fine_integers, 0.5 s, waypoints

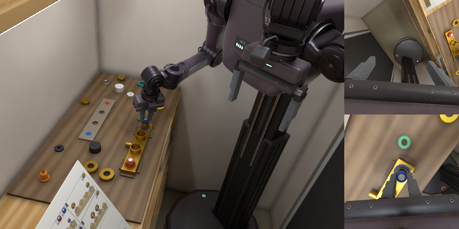R 310 -262 84, -2 -16 -99, -99 13 0, 22. L 354 230 482, 0 0 -100, 19 -98 0, 110. Base. Camera 786 507 809, -49 -62 -61, -83 54 11
31020,-26232,8362,19867,-22652,1614,2223,35364,22958,48156,-31249,-3072,-17,11000,0,0,0

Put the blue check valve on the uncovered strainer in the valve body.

31011,-26191,7087,19865,-22627,1608,3223,35411,22957,48142,-31258,-3074,-7,11000,-4,2,-4
